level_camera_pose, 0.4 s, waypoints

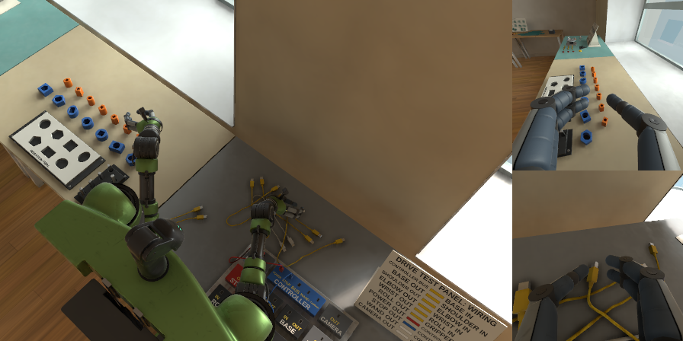R 244 1714 860, 80 56 19, 43 -33 -84, 24, tips 0 -21 145, 12 20 147, -12 20 147. L -395 1421 1089, -61 35 71, 77 8 63, 24, tips 0 21 145, 12 -19 146, -12 -20 147. Base. Camera 1762, 4 86 52, 100 -4 0
R561928465580556519543467416024t500500500i500500500m500500500 L401855522439535571577508563024t500500500i500500500m500500500 B500500500

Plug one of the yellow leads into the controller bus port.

R561938465580557520544467417018t500503499i500498500m500497499
